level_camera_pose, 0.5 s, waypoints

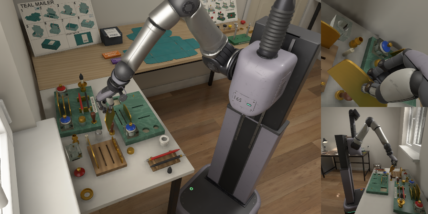R -162 696 772, 15 99 3, -99 15 6, 0, tips 13 35 104, 19 45 105, 5 45 105, -8 36 46. Base. Camera 854, 4 65 76, 100 -6 0
R459674443515599503401515506000t500500500i500500500m500500500r500500500 B500500500

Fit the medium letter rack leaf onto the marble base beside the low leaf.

R463681465519597514407522471000t505539472i496479488m499480486
